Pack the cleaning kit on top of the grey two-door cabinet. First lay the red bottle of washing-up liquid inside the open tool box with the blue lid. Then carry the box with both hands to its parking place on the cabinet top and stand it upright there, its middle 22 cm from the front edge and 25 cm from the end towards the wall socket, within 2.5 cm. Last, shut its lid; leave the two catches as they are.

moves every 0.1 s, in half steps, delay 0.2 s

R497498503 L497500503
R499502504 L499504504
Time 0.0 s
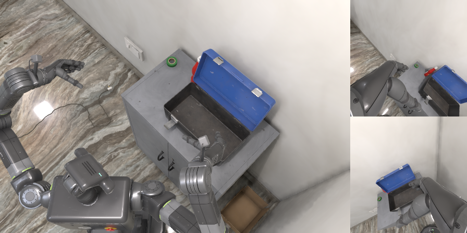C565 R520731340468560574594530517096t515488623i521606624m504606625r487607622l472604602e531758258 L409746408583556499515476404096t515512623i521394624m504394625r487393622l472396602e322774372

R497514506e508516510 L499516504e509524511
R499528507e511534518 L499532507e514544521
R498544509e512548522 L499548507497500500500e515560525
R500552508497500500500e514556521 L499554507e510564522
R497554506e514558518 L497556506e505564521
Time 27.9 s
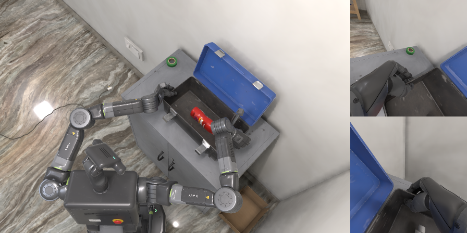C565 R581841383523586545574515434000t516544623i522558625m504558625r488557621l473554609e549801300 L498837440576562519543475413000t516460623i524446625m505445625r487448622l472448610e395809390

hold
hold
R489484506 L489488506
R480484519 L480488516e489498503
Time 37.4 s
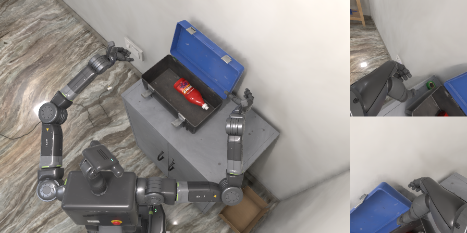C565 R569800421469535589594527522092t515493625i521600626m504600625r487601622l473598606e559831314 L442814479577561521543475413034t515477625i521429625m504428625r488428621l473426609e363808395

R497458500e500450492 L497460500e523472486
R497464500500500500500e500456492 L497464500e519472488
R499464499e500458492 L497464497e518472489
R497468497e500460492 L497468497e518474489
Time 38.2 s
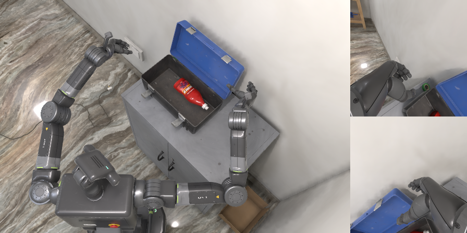C565 R569785421469534589594527522092t515493625i521600626m504600625r487601622l473598606e559812311 L442799479577561521543475413034t515477625i521429625m504428625r488428621l473426609e370797390

R497454497e499442489 L497454497e525456485
R496448499e498436490 L497450500e528450485
R497448500e499434489 L499452499e528448485
R499448499e499434489 L497454500e525448485
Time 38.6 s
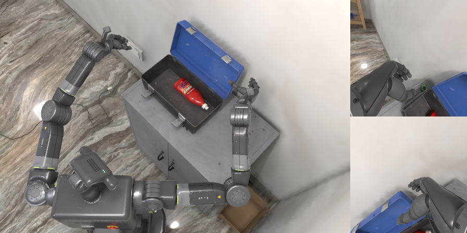C565 R569776421469534589594527522092t515493625i521600626m504600625r487601622l473598606e559800309 L442790479577561521543475413034t515477625i521429625m504428625r488428621l473426609e375788387

R499452499e499436489 L497454500e525448485
R497452500e498434490 L497450500e526446486
R497454500e500440492 L497456497e524452489
R497462497e500452494 L497464497499500499500e519460491
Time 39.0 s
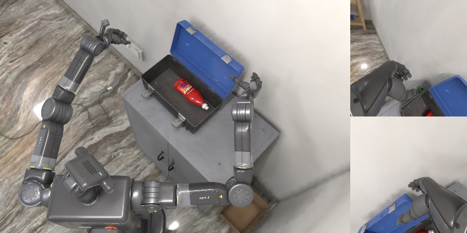C565 R570767421469534589594527522092t515493625i521600626m504600625r487601622l473598606e558787307 L442780479577561521543475413034t515477625i521429625m504428625r488428621l473426609e379778385

R496460499e500450494 L497462497e519456491
R496458499499500499500e500448494 L499460499e521456489
R497464497e501452496 L497466497e515464495
R497476497e501468496 L497478497e511478497
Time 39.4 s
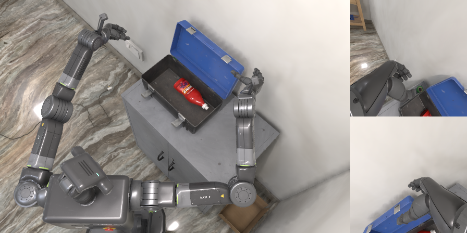C565 R569759422469535589594527522092t515493625i521600626m504600625r487601622l473598606e558776305 L442773480577561520543474413034t515477625i521429625m504428625r488428621l473426609e382769383

Re500484497 Le510492501
hold
hold
hold
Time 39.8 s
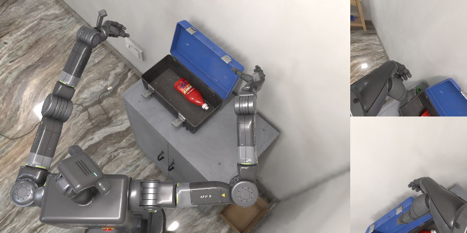C565 R569757422469535589594527522092t515493625i521600626m504600625r487601622l473598606e558771304 L442771480577561520543474414034t515477625i521429625m504428625r488428621l473426609e383767383

hold
L496496496
R500508500500498500500
R503528503500494497500
R509558508503490494500
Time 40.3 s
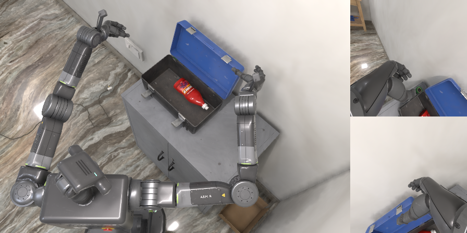C565 R569757422469535589594527522092t515493625i521600626m504600625r487601622l473598606e558772305 L442771480577561520543474414034t515477625i521429625m504428625r488428621l473426609e383767383

R513584512504486490500
R516602515505486488500
R516606518506488487500
R512606519506490484500
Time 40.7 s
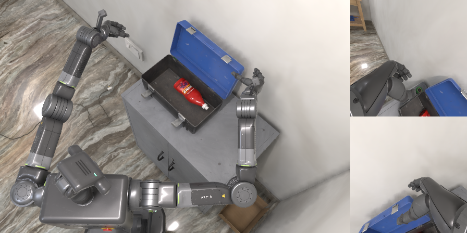C565 R572770424464536586593522529092t515493625i521600626m504600625r487601622l473598606e558789306 L442771480577561520543474414034t515477625i521429625m504428625r488428621l473426609e383767383

R505604521503490481500e487560496
R502592524502490483500e492534500
R503568530501492487500
R504538534501496493500
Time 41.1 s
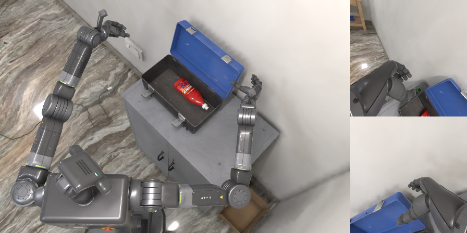C565 R574792429461537585592511537092t515493625i521600626m504600625r487601622l473598606e556802306 L442771480577561520543474414034t515477625i521429625m504428625r488428621l473426609e383767383

R506516532
R502502524
R501496511
hold
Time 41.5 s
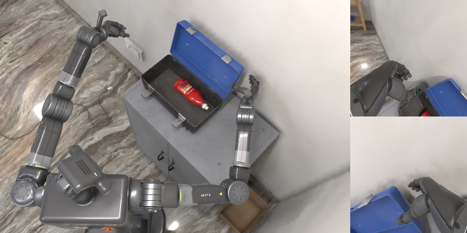C565 R576800435461538584591507540092t515493625i521600626m504600625r487601622l473598606e556802311 L442771480577561520543474414034t515477625i521429625m504428625r488428621l473426609e383768383

hold
hold
hold
hold
hold
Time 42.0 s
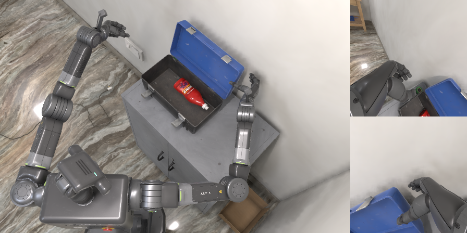C565 R576800436461538584591507540092t515493625i521600626m504600625r487601622l473598606e555802312 L442771480577561520543474414034t515477625i521429625m504428625r488428621l473426609e383768383

R494496497
hold
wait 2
R488496508
R477498517
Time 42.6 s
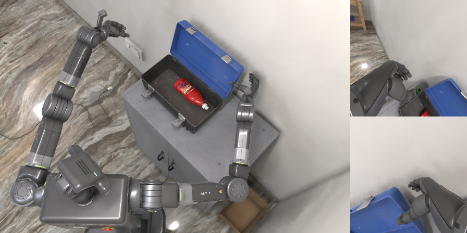C565 R575800436461538584591507540092t515493625i521600626m504600625r487601622l473598606e555802312 L442771480577561520543474414034t515477625i521429625m504428625r488428621l473426609e383767383

R467498527
R465498530
R466496528
R473496518501500499500
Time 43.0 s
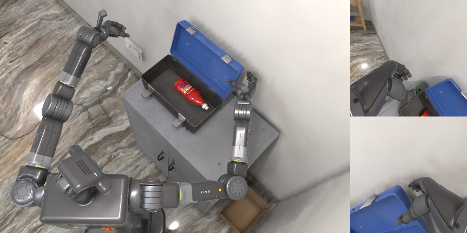C565 R571800441461538584591507540092t515493625i521600626m504600625r487601622l473598606e554805317 L442771480577561520543474414034t515477625i521429625m504428625r488428621l473426609e383767383

R476490500504498493500
R477486481505494488500
R470480462509488481500
R459478449512484475500i500499500e514482437
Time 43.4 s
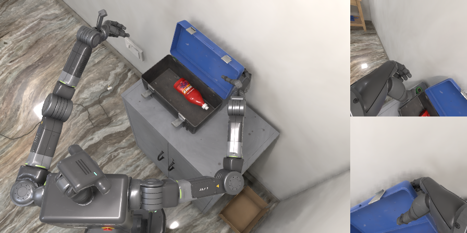C565 R566800444461539584591503541092t515493625i521601625m504600625r487601622l473598606e553806318 L442771480577561520543474414034t515477625i521429625m504428625r488428621l473426609e383768383

R444484440511484470500e503512438
R438492435511486467500i500498500e490544442
R436504434511488464500e480562441
R439512436510492463500i499497501e473566443
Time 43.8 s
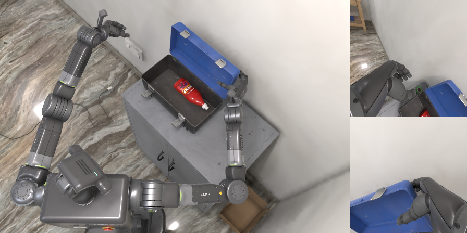C565 R558797434460539583586485549093t515493625i521602625m504600625r487601622l473598606e554808305 L442771480577561520543474414034t515477625i521429625m504428625r488428621l473426609e383768383

R442522436508496461500i499497501e464572448
R442534436508500461500e454580447
R448544439508504461500e436596452
R451550441510506463500i500501500e412610457
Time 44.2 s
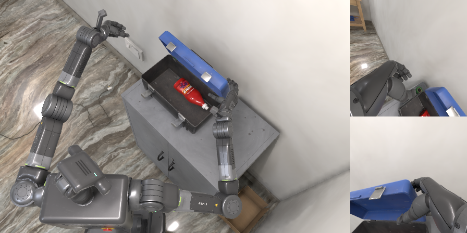C565 R547800421467544584576460551091t515493625i521599626m504600625r487601622l473598605e547823294 L442771480577561520543474414034t515477625i521429625m504428625r488428621l473426609e383767383

R457558447508510464500e387620467
R460562455510514466500e355624478
R464562465510514471500e334614495
R472558472512514475500t501501500e337588497
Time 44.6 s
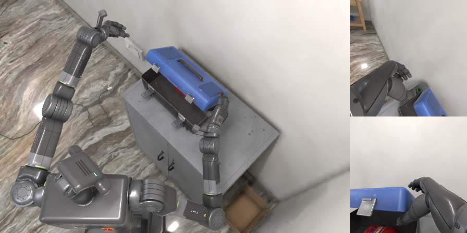C565 R539811410484545588566439543092t514493624i521600626m504600625r487601622l473598605e525846287 L442771479577561520543474413034t515477625i521429625m504428625r488428621l473426609e383767383

R493538469512510481500e396544483
R511522464509504487500t503501500e457510464
R517508467508500491500e493494464
R512504478507500493500t503502501e499492475
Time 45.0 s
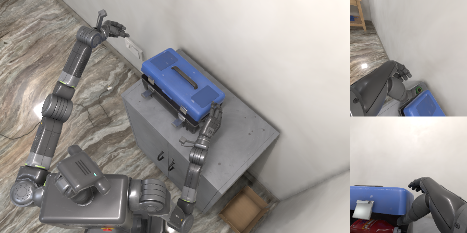C565 R536821404499539592558425533093t513492624i521600626m504600625r487601622l472598605e502857284 L442771480577561520543474414034t515477625i521429625m504428625r488428621l473426609e383767383

R504502487507500493500e498496485
R501502490505500494500t504505502e498496487
R500504492506500497500
R501504493504500498500t504504501
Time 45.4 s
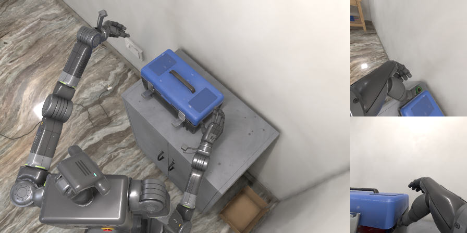C565 R539822399501535594554421529094t513491624i521600626m504600625r487601622l472599605e502856279 L443771479577561520543474413034t515477625i521429625m504428625r488428621l473426609e383767383

R502504491503500497500t503504501
R505504491
Rt499500500
Rt498498499
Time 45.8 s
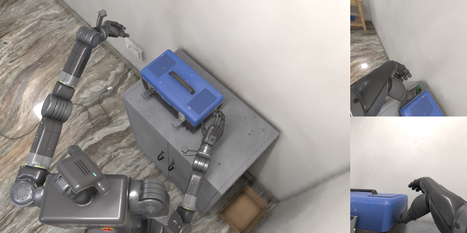C565 R540823398501532595552419527090t518495625i521600626m504600625r487601622l472599605e503855277 L442771480577561520543474414034t515477625i521429625m504428625r488428621l473426609e383767383

hold
hold
Rt499499500
hold
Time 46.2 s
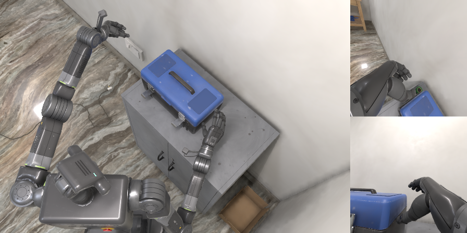C565 R540824398501532595552419527091t516494624i521600626m504600625r487601622l472599605e503855277 L442771479577561520543474414034t515477625i521429625m504428625r488428621l473426609e383767383

hold
R499498499
hold
R499498499
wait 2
R515494481
R531486463
R543462450
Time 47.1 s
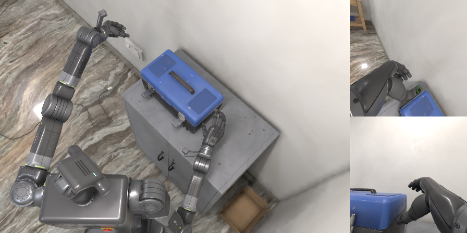C565 R540824398501532595552419527092t515493624i521600626m504600625r487601622l472599605e504854275 L442771479577561520543474414034t515477625i521429625m504428625r488428621l473426609e383767383

R545442451
R535438459
R523450472
R509470487
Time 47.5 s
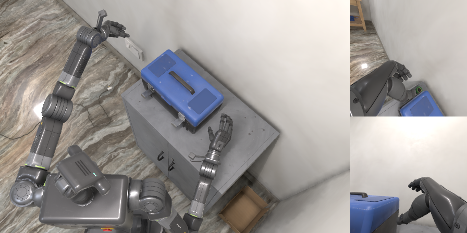C565 R549816388501532595552419527092t515493624i521600626m504600625r487601622l472599605e513846267 L442771479577561520543474413034t515477625i521429625m504428625r488428621l473426609e383767383

R501486496
hold
hold
hold
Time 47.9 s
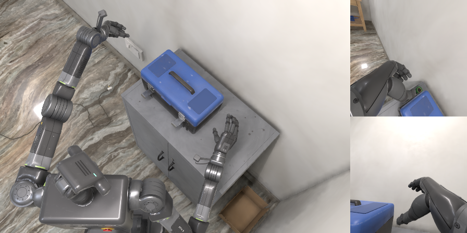C565 R551811386501532595552419527092t515493624i521600626m504600625r487601622l472599605e515844265 L442771479577561521543474414034t515477625i521429625m504428625r488428621l473426609e383767383

hold
hold
hold
hold
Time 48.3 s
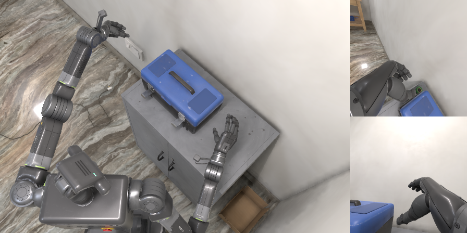C565 R551811386501532595552419527092t515493624i521600626m504600625r487601622l472599605e515844265 L442771479577561521543474414034t515477625i521429625m504428625r488428621l473426609e383767383

hold
hold
hold
hold
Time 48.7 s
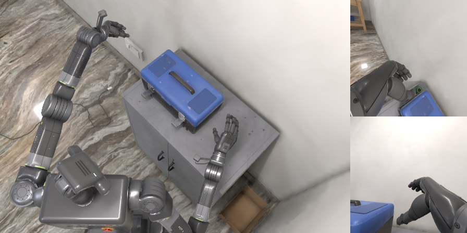C565 R551811386501532595552419527092t515493624i521600626m504600625r487601622l472599605e515844265 L442771479577561521543474414034t515477625i521429625m504428625r488428621l473426609e383767383

done
